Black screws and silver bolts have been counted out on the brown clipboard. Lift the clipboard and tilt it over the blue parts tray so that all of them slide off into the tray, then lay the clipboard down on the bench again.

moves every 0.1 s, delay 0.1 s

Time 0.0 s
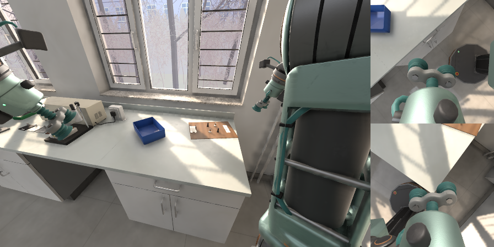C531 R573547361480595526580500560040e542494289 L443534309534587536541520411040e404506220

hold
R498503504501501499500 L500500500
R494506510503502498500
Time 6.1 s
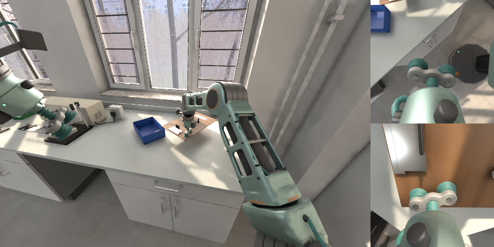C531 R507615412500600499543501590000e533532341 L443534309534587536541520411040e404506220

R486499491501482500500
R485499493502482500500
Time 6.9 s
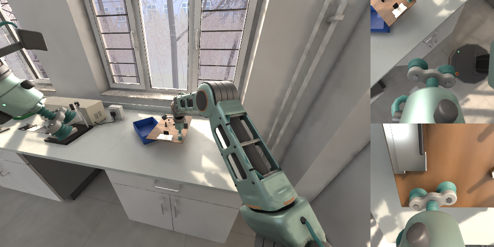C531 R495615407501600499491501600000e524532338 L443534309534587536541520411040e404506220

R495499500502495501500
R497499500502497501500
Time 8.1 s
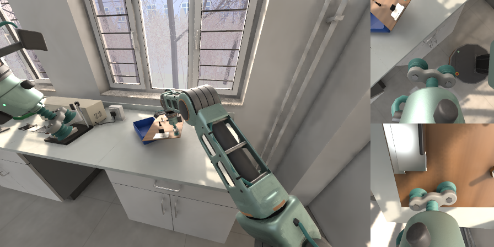C531 R491605407522598498484506598000e511536334 L443534309534587536541520411040e404506220

R496484501501500493500
R495485501501500493500
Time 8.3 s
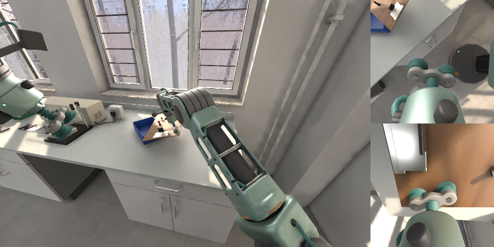C531 R490602407528596497484507598000e507538333 L443534309534587536541520411040e404506220

R495485501501500492500
R495486501500500492500
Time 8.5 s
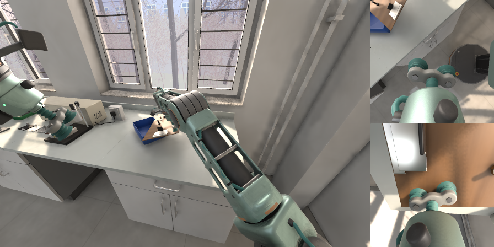C531 R489599407533594497485508599000e505541333 L443534309534587536541520411040e404506220

R495486501500500492500
R495487501501499493500
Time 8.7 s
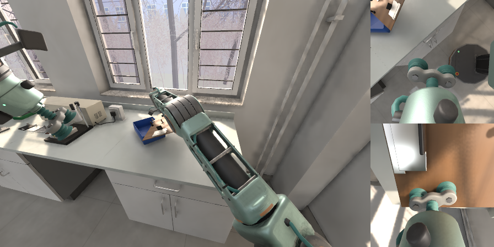C531 R488596407539592496486510598000e502544333 L443534309534587536541520411040e404506220

R495489501501499494500
R497493500
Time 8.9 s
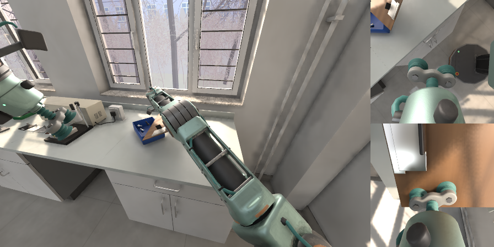C531 R486593407544590497485511598000e501547333 L443534309534587536541520411040e404506220

R499498500500500499500
hold
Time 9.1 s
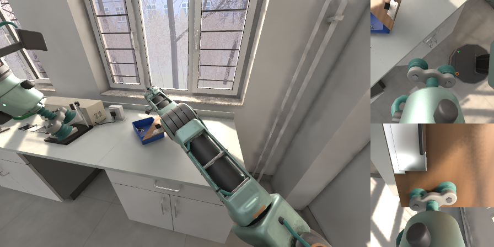C531 R486592407546589496486511598000e501548334 L443534309534587536541520411040e404506220

hold
hold
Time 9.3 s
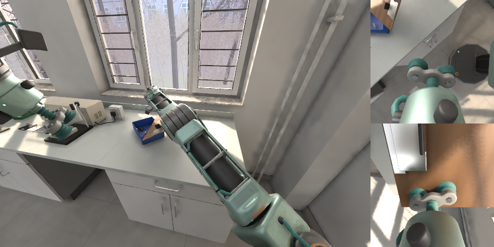C531 R486592407547588496486512598000e500549334 L443534309534587536541520411040e404506220

R500499500
hold
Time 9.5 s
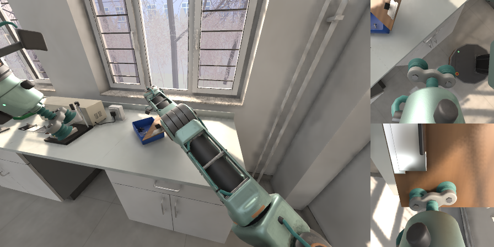C531 R486592407547588496486512598000e500549334 L443534309534587536541520411040e404506220

hold
hold
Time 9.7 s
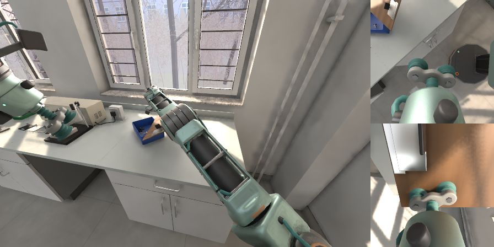C531 R486592407547588496486512598000e500549334 L443534309534587536541520411040e404506220

hold
R502499500501503501500
